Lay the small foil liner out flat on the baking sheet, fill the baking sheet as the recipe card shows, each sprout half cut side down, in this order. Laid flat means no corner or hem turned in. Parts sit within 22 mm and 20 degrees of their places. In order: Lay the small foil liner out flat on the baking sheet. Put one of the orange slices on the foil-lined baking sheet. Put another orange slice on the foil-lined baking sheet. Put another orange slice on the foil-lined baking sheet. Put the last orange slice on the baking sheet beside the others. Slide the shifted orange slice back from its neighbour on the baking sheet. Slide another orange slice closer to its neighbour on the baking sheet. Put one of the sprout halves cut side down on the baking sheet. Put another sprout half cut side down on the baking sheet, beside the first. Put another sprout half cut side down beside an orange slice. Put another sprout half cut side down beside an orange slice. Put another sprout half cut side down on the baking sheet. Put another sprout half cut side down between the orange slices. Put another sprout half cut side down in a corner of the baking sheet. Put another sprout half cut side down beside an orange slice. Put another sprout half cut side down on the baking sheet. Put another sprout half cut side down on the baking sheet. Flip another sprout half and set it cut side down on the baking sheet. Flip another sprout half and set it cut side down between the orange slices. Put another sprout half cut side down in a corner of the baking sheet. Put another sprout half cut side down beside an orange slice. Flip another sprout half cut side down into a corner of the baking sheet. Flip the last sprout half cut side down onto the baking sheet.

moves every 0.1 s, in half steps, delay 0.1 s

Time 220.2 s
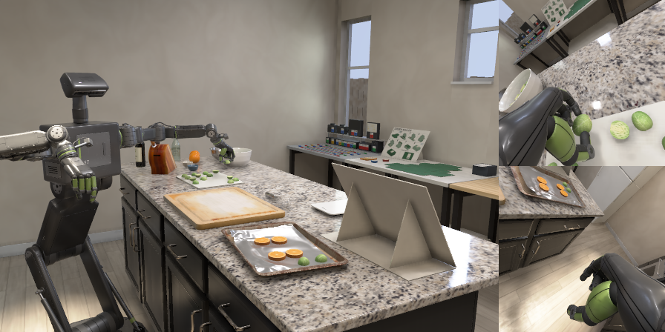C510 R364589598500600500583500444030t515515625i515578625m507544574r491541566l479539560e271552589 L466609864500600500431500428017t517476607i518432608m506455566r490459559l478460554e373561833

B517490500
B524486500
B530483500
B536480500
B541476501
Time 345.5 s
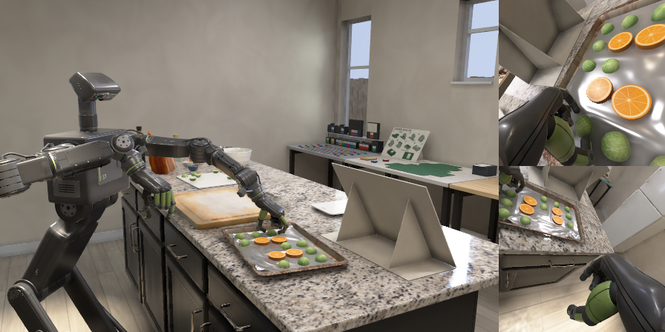C510 R435590552500600500597500476030t515515625i515578625m507544574r491541566l479539560e350554512 L520632624500600501405500532027t516483607i517425608m507456569r490459561l478460555e449563689

L495456505r500500502
L485438529499494498500t500502500i500498500r500500502l500500502
L468438569500486500500r500500502
L453456607500480500500r500500502e494448610
L444478626500478500500e483458621
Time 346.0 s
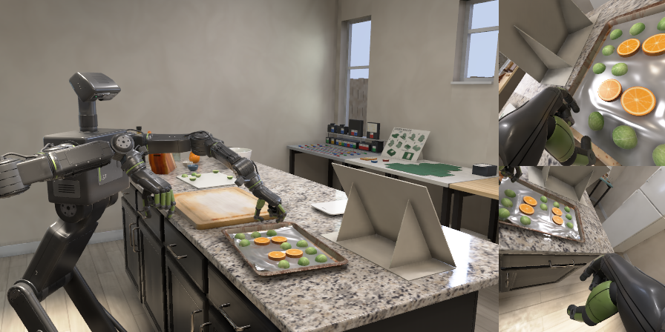C510 R435590551500600500597500476030t515515625i515578625m507544574r491541566l479539560e350554512 L517622631500600500404500527029t516484607i516423608m507456574r490459564l479461559e449556700

L442494631500474500500r500501501
L440502632501472502500m500500501r500501501
L440500632501470502500
L440500632501470502500e450492602
L442500631501468502500
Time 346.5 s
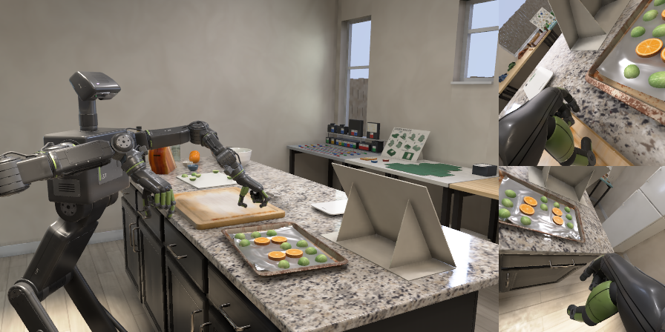C510 R435589552500600500597500476030t515515625i515578625m507544574r491541566l479539560e350554512 L502619664501600500400501503030t516484607i516423608m507456574r490460566l478461559e441550732

L440500632501466502500
L440502632501464502500
L442502631502464501500
L440500632502464501500e416514576
L439500630501464502500e408514570
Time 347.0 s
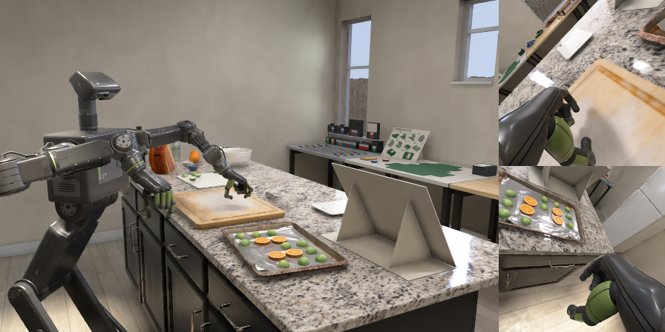C510 R435589552500600500597500476030t515515625i515578625m507544574r491541566l479539560e350554512 L486619699501600500404501472030t516484607i516423608m507456575r490460566l478461559e422552757

L439500630501462502500
L439500630501462502500
L440500632501462502500
L441500629501464502500
L441500629502464501500
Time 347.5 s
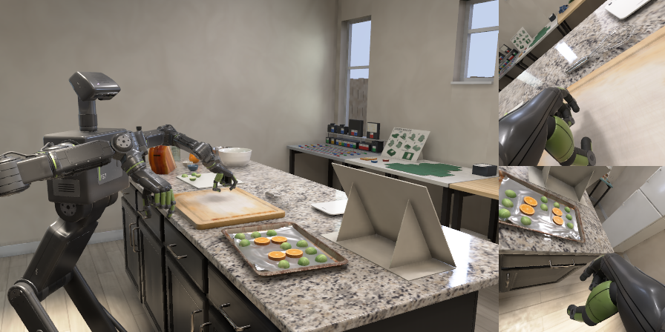C510 R435589552500600500597500476030t515515625i515578625m507544574r491541566l479539560e351554512 L468619737500600500421500438030t516484607i516423608m507456575r490460566l478461559e389561774

L439500628502462499500
L441498627500462500500
L441498627500464500500e413528500
L442498625501466502500e422530495
L441498623501466502500
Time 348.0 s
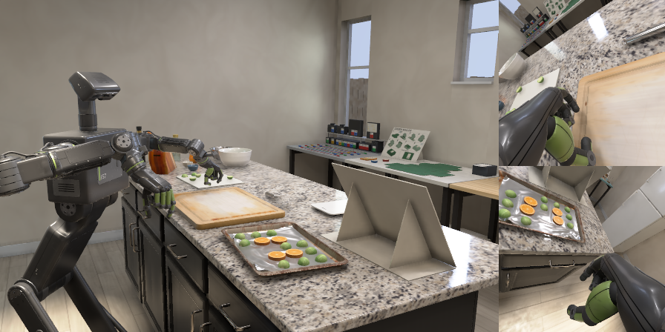C510 R435589552500600500597500476030t515515625i515578625m507544574r491541566l479539560e351554512 L454619768500600500444500417030t516484607i516423608m507456575r490460566l478461559e367568776

L443500622502468499500
L442500625502470499500
L442498625500470500500e464512491
L442498625500472500500e475512493
L443498622502474499500e486508496
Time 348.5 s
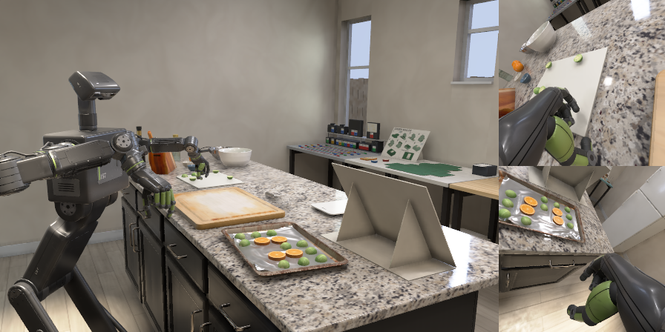C510 R435589552500600500597500476030t515515625i515578625m507544574r491541566l479539560e351554512 L438619803500600499471499404030t516484607i516423608m507456575r490460566l478461559e353572774

L444498624502474499500
L448498617502478499500
L453498605502484499500
L463502581502490499500
L477508557
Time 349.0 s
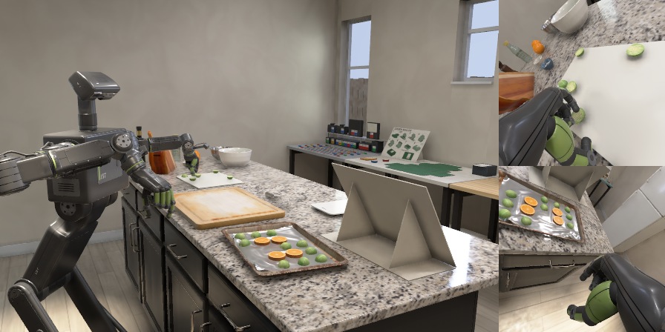C510 R435589552500600500597500476030t515515625i515578625m507544574r491541566l479539560e351554512 L422619835500600499492499400030t516484607i516423608m507456575r490460566l478461559e352572773

L490508530
hold
hold
hold
hold
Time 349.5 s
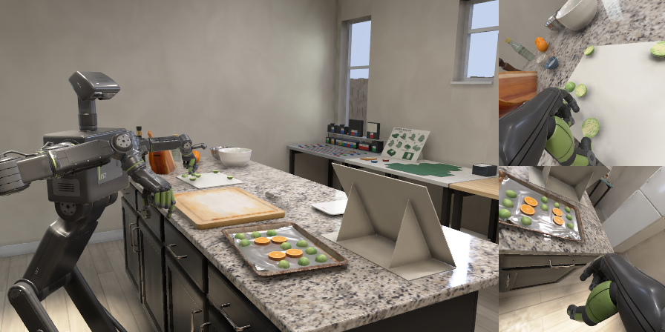C510 R435589552500600500597500476030t515515625i515578625m507544574r491541566l479539560e351554512 L419621844500600500494500400030t516484607i516423608m507456575r490460566l478461559e354571774

Ri500502500
Rt499494500i499508501
Rt499484501i499518501 L499496498
Rt500476499i500524499
Rt501478498i501519497
Rt501487497
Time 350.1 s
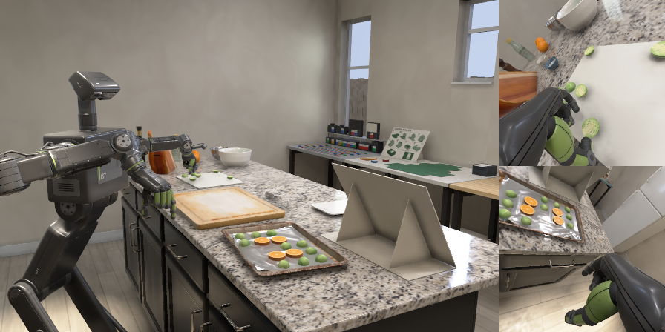C510 R435589552500600500597500476053t515501626i514595626m507544574r491541566l479539560e351554512 L419621844500600500494500400030t516484607i516423608m507456575r490460566l478461559e354571774

hold
hold
hold
hold
hold
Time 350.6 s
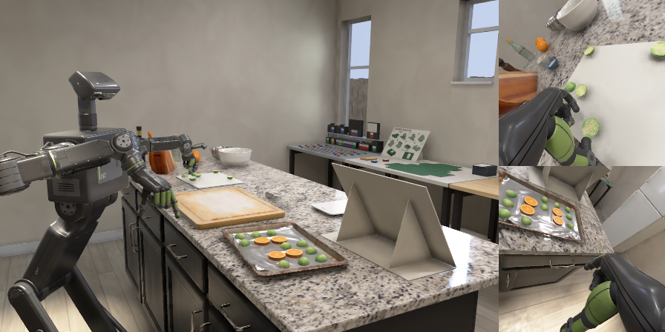C510 R435589552500600500597500476071t516488623i515605624m507544574r491541566l479539560e351554512 L419621844500600500494500400030t516484607i516423608m507456575r490460566l478461559e354571774

L501518498
L503540497
L503542497e506516498
L501532498
L499518498
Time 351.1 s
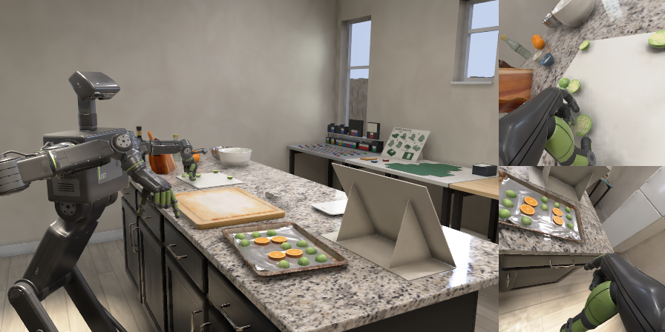C510 R435589552500600500597500476071t516488623i515605624m507544574r491541566l479539560e351554512 L419629843500600500494500400030t516484607i516423608m507456575r490460566l478461559e355573774

hold
hold
Lt500495500i500506500
Lt501488499i501512500
Li501512500
Lt501490500i501512500
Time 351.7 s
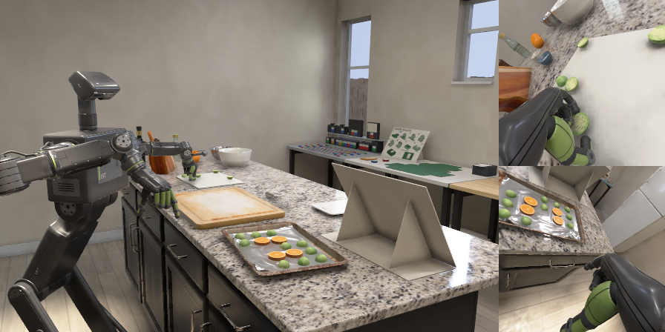C510 R435589552500600500597500476071t516488623i515605624m507544574r491541566l479539560e351554512 L419630844500600500494500400019t516477607i517430608m507456575r490460566l478461559e355574774

Lt500502500i500501499
Lt500503499i501503498m500500498r500500498l501499499
Lm500500497r500500497l501499497
Lt500497499i501504499
Lm500500497r500500497
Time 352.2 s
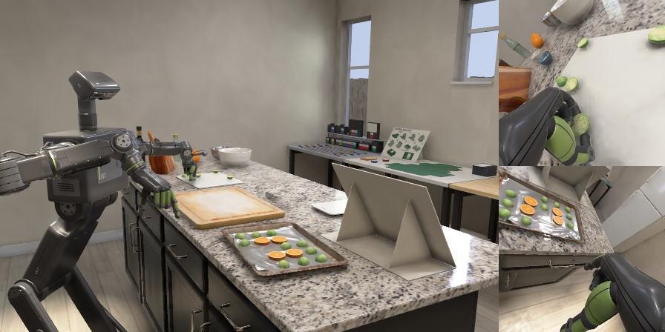C510 R435589552500600500597500476071t516488623i515605624m507544574r491541566l479539560e351554512 L419630844500600500494500400019t516479606i518434607m507456573r490460564l479461558e355574774

Lm500500497r500500497l500500498
Lm500500497l500500498
Lt500499499i500504499m500500497r500499498
Lm500500497l500499498
hold
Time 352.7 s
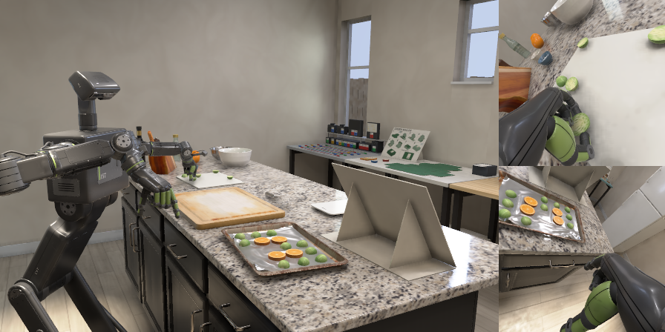C510 R435589552500600500597500476071t516488623i515605624m507544574r491541566l479539560e351554512 L419630844500600500494500400017t517476607i518433608m507456569r490460560l479460555e355574774

L499496498
hold
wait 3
R507500510505502503500t500515501i500484500 L499470496
R518500526512504507500t500517499i500482498 L500442492
R529502544521508515500t500516496i500484495 L508418469498504499500
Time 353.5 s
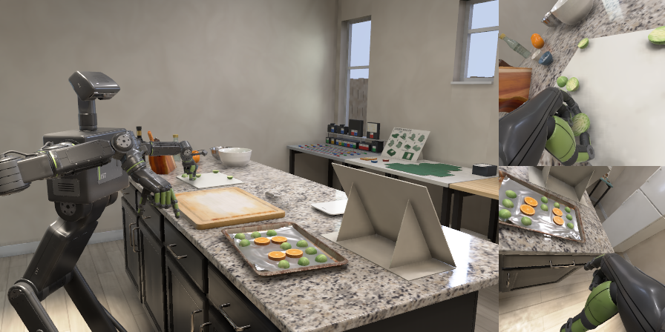C510 R436589553500600501597501476067t516491623i515602624m507544574r491541566l479539560e352554512 L419628843500600500494500400017t517477606i517433608m507456566r490459560l478459553e355573774

R537502556529512521500t499511490i500486483 L521408442493510498500
R543504563536514525500t500511485 L533428410491516496500e482498497
R546504566541514526500t501508496i500498499m500500499r500500499l500501499e575492522 L541454387489520497500e486508496
R543504565543514527500t500501497i501500497m499500500r499500500 L544470375488522495500
R540502561543516525500t499500499i500500499 L545476375486524494500
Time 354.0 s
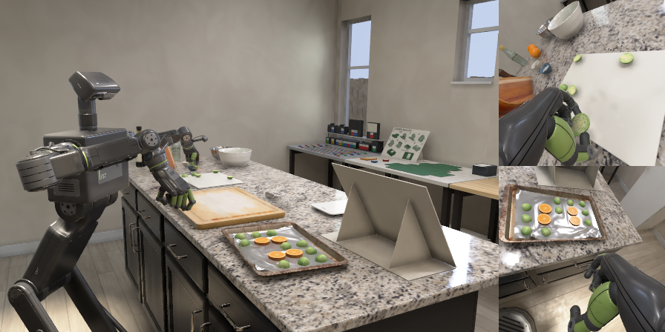C510 R445590570482594530591527470032t516514611i516578610m507544574r491541566l479539560e371552516 L426610825503600494483495402017t517477606i517433608m507456566r490459560l478459553e350572773

R535506559543516527500t499502496i501496495m500500498r500500499l500500499 L545478375483526492500
R534506555541516528500t500501496i500500498m501500500r500500501l500500501 L545478375483526492500e511508501
R534506555541516528500t500500501i500499499r501500500l500499500 L545478373483528492500e520510503
R532506555543516527500t500501501i500499499m500500498r500500498l500500499 L545478373481530493500e526506505
R529506552543516525500t501501498i500501500m499500501r500499500l501500500 L545478375481530493500e529504506
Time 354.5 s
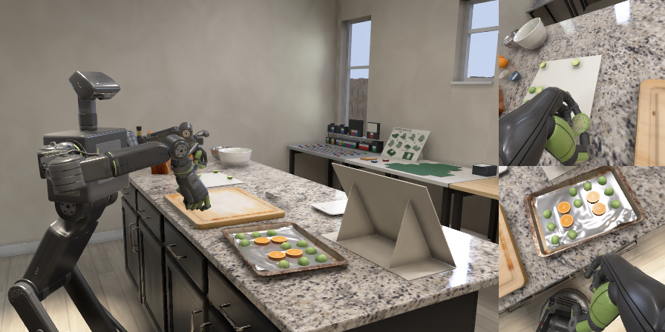C510 R455590588467567566575561475031t515515609i516577608m507544574r490540566l479539559e386555523 L439604792507598481460485410017t517477606i517433608m507456566r490459560l478459553e351573773

R529506552543516525500t501501497r500500501l500500501 L545478375481530493500e538498508
R530508554543516527500t501500497i500501500m500500502 L545476373481530491500e544492508
R528508554541516528500 L545478373481530491500e546492508
R528506554541516528500t500500499 L545478373481532491500e554488506
R528508554541516528500 L545478375481532491500e558480506
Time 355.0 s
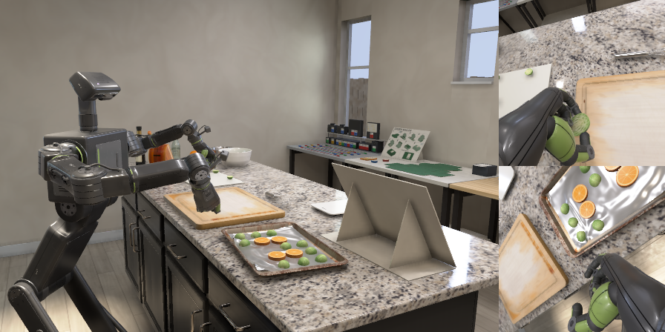C510 R463591604466527590554584495030t516516608i516578608m506544574r490540566l478539560e396565530 L452598758506593463436475427017t517477606i517433608m507456566r490459560l478459553e361572775

R529508556543516527500 L545476375481530491500e564474505
R525508557543516527500 L545478373481530491500e569472501
R525504559543516525500 L545476375481530491500e572464498
R528508561541518528500 L545478375483530490500
R529506565541516528500 L545478375483528490500
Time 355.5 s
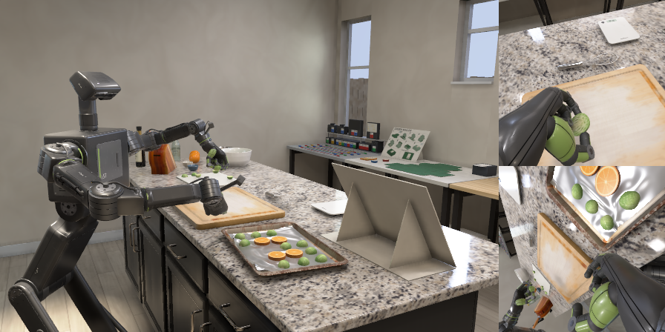C510 R472592621478482596531592525030t516516607i516578608m506544574r490540566l478539560e402579540 L465593724500585447417471453017t517477606i517433608m507456566r490459560l478459553e379564776

R530506568543516527500 L545478375483526492500
R531504572543516527500 L545478375483526492500
R532502576541516528500 L545476375485524492500e590450460
R531494579539516526500 L547476374485522492500e592450451
R528484577533514522500 L546476377485520492500
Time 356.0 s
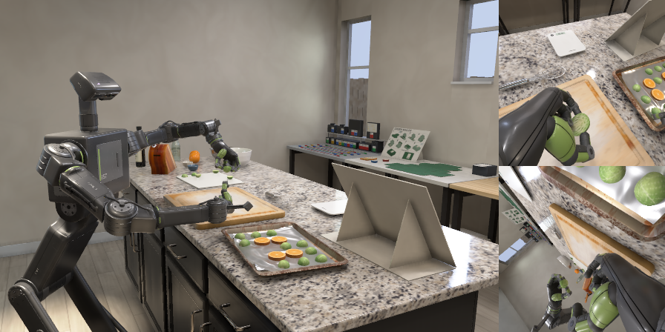C510 R483592642504440580512580559030t516516607i516578608m506544574r490540566l478539560e407597559 L479587687490577436406472482017t517477606i517433608m507456566r490459560l478459553e408550766

R521476565525510516500 L540480385488518495500
R512470549515506510500 L534480401490514494500
R507474531 L525486426493510496500
R502476520 L517490449495506497500
R498486509500502500500 L507492475
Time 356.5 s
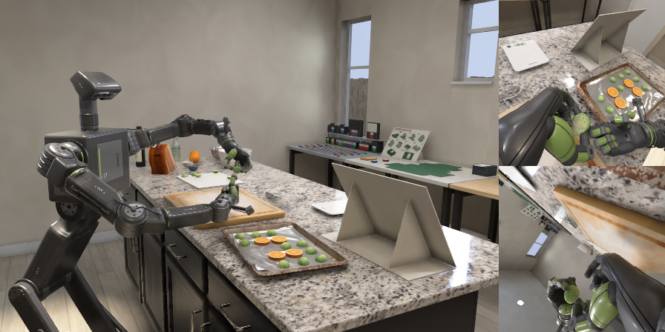C510 R488587655516429569508570571030t516516607i516578608m506544574r490540566l478539560e409599569 L488583663483571432403475498017t517477606i517433608m507456566r490459560l478459553e423545755

hold
hold
L498498499
hold
hold
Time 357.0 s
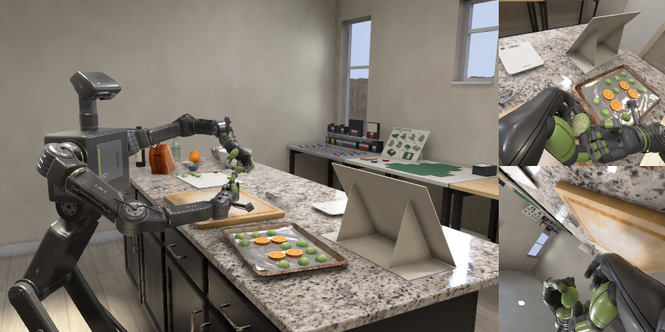C510 R488585657517429569508570570030t516516607i516578608m506544574r490540566l478539560e409599569 L489582660483571431403475499017t517477606i517433608m507456566r490459560l478459553e425545753

R497498497
L496500499
hold
hold
Lt500499500i501504498r500499499
R497496497
